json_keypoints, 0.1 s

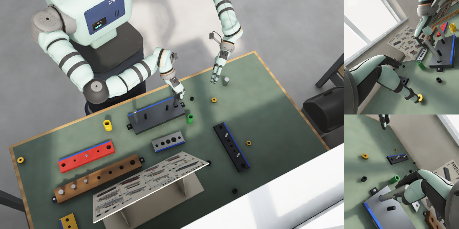R 467 53 126, -1 0 -100, 100 -3 -1, 12, tips 13 25 104, 20 49 105, 5 51 105. L 515 232 163, 9 -36 -93, -55 76 -35, 81, tips 13 10 103, 18 -89 104, 3 -90 105. Base. Camera 896 -439 1229, -30 33 -89, 68 73 4
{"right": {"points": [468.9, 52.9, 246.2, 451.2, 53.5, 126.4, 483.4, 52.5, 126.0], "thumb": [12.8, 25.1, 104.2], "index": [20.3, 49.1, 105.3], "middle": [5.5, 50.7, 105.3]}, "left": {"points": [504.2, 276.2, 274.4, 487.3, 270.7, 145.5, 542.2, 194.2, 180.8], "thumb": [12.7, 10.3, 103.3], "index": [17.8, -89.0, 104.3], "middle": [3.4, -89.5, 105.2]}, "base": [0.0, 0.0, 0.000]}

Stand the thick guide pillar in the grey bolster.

{"right": {"points": [467.4, 55.1, 247.6, 458.8, 54.3, 127.5, 479.0, 53.6, 127.7], "thumb": [14.7, 41.4, 99.1], "index": [18.4, 40.4, 102.2], "middle": [5.0, 42.0, 101.4]}, "left": {"points": [504.1, 276.0, 274.5, 487.1, 270.6, 145.6, 542.0, 194.1, 180.9]}}
